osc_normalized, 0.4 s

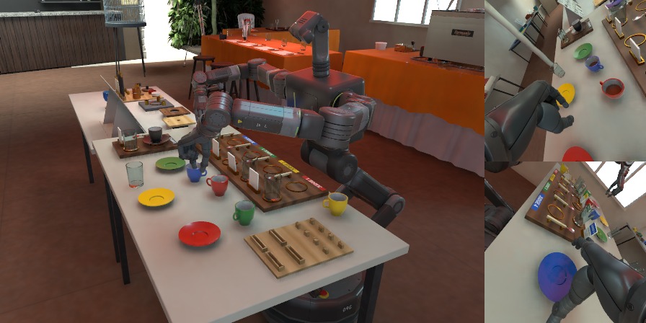R 326 -485 40, 3 4 -100, 25 97 5, 96, tips 15 -37 106, 21 130 107, 4 130 108, -13 131 104, -31 125 83. L 619 181 155, 0 0 -100, -36 93 0, 8, tips 15 -30 125, 15 -63 126, 6 -44 74, -10 -40 66, -22 -39 60. Base. Camera 976 1143 622, -42 -81 -40, -89 46 1

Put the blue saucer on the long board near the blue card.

[0.000, 0.006, 0.002, 0.000, 0.000, 0.000, -1.00, 0.000, 0.000, 0.000, 0.000, 0.000, 0.000, 0.000, 0.000, 0.000, 0.000, 0.000, 0.000, 0.000, 0.000, 0.000, 0.000, 0.000, 0.000, 0.000, 0.000, 0.000, 0.82, 0.000, 0.000, 0.000, 0.000, 0.000, 0.000, 0.000, 0.000, 0.000, 0.000, 0.000, 0.000, 0.000, 0.000, 0.000, 0.000, 0.000, 0.000]
